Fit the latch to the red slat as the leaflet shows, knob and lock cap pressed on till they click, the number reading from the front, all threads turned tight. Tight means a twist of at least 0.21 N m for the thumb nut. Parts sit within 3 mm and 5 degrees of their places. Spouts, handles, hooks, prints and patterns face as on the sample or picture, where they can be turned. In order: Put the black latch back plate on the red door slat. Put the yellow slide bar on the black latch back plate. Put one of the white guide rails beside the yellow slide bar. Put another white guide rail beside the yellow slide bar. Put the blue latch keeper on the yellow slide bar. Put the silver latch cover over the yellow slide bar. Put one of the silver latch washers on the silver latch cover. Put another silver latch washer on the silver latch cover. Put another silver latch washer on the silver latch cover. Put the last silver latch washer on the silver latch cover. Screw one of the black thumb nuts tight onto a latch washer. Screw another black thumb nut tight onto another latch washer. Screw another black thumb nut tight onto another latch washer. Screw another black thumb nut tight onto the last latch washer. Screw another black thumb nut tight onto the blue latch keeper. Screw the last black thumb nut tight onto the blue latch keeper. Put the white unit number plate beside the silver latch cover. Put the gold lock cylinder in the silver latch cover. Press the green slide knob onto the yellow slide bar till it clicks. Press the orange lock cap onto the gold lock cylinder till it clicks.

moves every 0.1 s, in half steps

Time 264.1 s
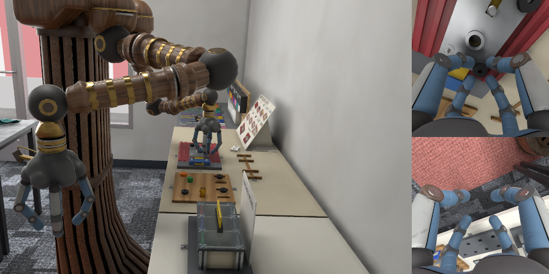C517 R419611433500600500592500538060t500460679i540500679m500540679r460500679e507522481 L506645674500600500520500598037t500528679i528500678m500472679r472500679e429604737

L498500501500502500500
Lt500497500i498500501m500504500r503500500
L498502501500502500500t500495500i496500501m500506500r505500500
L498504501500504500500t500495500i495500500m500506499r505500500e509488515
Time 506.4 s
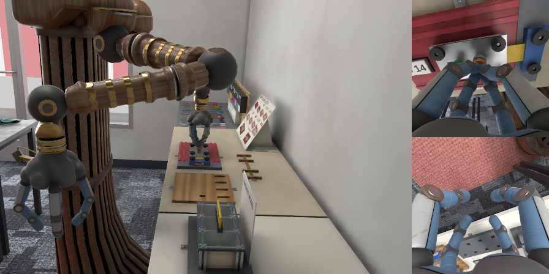C517 R418611433500600500592500538060t500460679i540500679m500540679r460500679e508522482 L496639684500600500562500422000t500508679i511500679m501492679r490499679e454541775

Lt500460465i447500447m499554445r555501445
L502532507t500461467i448500449m499553447r554501447
L502522507t500475479i462500466m499538465r540501465
L502510507t500503495i494500490m499504490r506501490e494512500
L500502506t500523500i520500499m499478499r479501499e493506502
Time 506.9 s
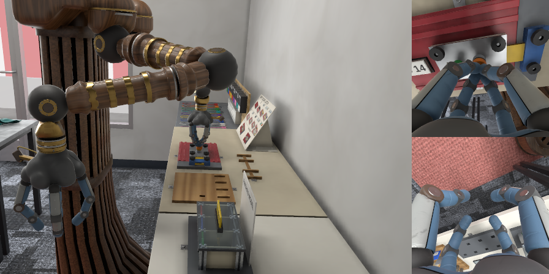C517 R419611433500600500592500538060t500460679i540500679m500540679r460500679e508522482 L496639684499600500562500422000t500509678i511501677m501492677r490500678e453542775

L499494504i522499502m499475502r476500501
L496486501t500520503i520499504
L496486499
L496490499
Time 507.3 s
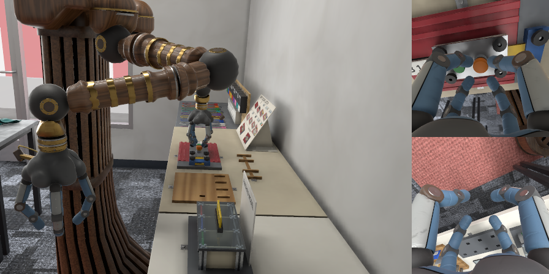C517 R419611433500600500592500538060t500460679i540500679m500540679r460500679e507522481 L496637685500600500563500422045t500533679i533500679m500468679r467500679e453541775

L498494501r499500500
hold
L500498502
L500496502
